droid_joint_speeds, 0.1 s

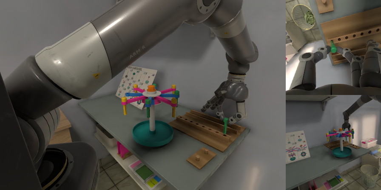R joints 81 51 27 70 -41 74 -91, 359 -615 119, 5 2 -100, 96 29 6, 14, tips 0 -19 175, 30 108 170, 0 18 177, -30 106 170. Torso joints 696. Base. Camera -177 -198 444, 94 -9 -33, -11 -99 -4

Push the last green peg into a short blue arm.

[0.15, -0.55, 0.05, 0.54, 0.18, -0.14, 0.27, 1.00, 0.000, 0.000, 0.000, 0.000, -0.018, 0.013, 0.000, 0.000, 0.000, 0.000, -0.029, 0.009, 0.000, 0.000, 0.000, 0.00]
